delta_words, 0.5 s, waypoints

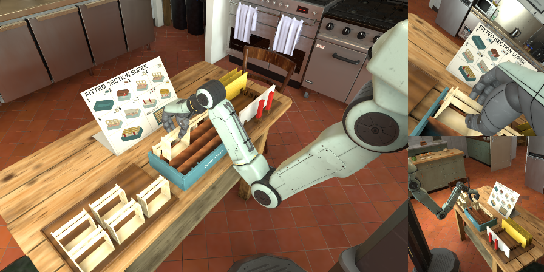R -88 664 718, -6 100 4, -76 -7 65, 28, tips 19 32 148, 31 80 150, 8 80 150, -13 51 69. Base. Camera 871, 2 69 72, 100 -2 0

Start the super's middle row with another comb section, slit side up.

R left 7 down 13 away 5 tipnear 2 tipright 2 close 15t500506498i499497500m501497499r500500500 B500500500
